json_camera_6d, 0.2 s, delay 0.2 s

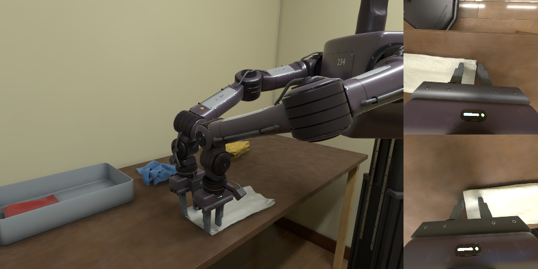R -38 241 853, 7 97 23, 77 -19 61, 34. L 32 264 771, -2 94 33, -77 20 -61, 33. Base. Camera 1271, 2 -97 -25
{"right": {"position": [-0.038, 0.241, 0.853], "rotation": [-0.632, -0.137, 0.763, 0.772, -0.194, 0.605], "gripper": 0.034}, "left": {"position": [0.032, 0.264, 0.771], "rotation": [0.636, 0.269, -0.723, -0.771, 0.197, -0.606], "gripper": 0.033}, "base": [0.000, 0.000, 0.000]}

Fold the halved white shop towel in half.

{"right": {"position": [-0.039, 0.252, 0.854], "rotation": [-0.632, -0.137, 0.762, 0.772, -0.193, 0.606], "gripper": 0.034}, "left": {"position": [0.032, 0.273, 0.773], "rotation": [0.636, 0.269, -0.723, -0.771, 0.196, -0.606], "gripper": 0.033}, "base": [0.000, 0.000, 0.000]}
